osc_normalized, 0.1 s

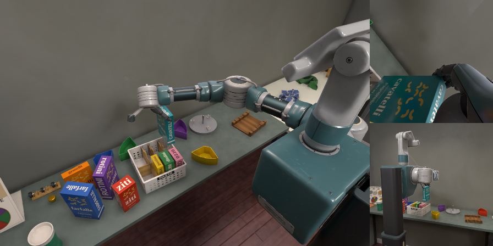R 644 71 308, -6 -55 -83, 100 -8 -2, 96, tips 14 -14 121, 22 108 122, 4 104 126, -12 104 123, -28 102 104. Base. Camera -67 440 921, 63 -43 -65, -57 -82 -1

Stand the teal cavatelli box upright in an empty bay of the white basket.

[0.001, 0.000, -0.016, 0.000, 0.000, 0.000, -0.87, 0.000, 0.000, 0.000, 0.000, 0.000, 0.000, 0.000, 0.000, 0.000, 0.000, 0.000, 0.000, 0.000, 0.000, 0.000, 0.000, 0.000, 0.000]
